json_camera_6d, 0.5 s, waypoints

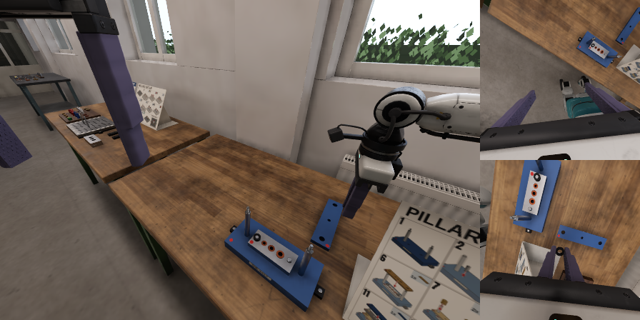R 278 124 443, 1 83 55, 48 -49 73, 20. L -183 -8 193, 0 84 55, 100 -1 2, 128. Base. Camera 528, 0 -84 -55
{"right": {"position": [0.278, 0.124, 0.443], "rotation": [-0.877, -0.259, 0.406, 0.481, -0.487, 0.729], "gripper": 0.020}, "left": {"position": [-0.183, -0.008, 0.193], "rotation": [-0.019, -0.549, 0.835, 1.000, -0.010, 0.016], "gripper": 0.128}, "base": [0.000, 0.000, 0.000]}

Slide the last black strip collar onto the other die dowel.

{"right": {"position": [0.161, 0.141, 0.395], "rotation": [-0.874, -0.265, 0.407, 0.486, -0.480, 0.730], "gripper": 0.000}, "left": {"position": [-0.184, -0.008, 0.192], "rotation": [-0.019, -0.550, 0.835, 1.000, -0.011, 0.016], "gripper": 0.128}, "base": [0.000, 0.000, 0.000]}
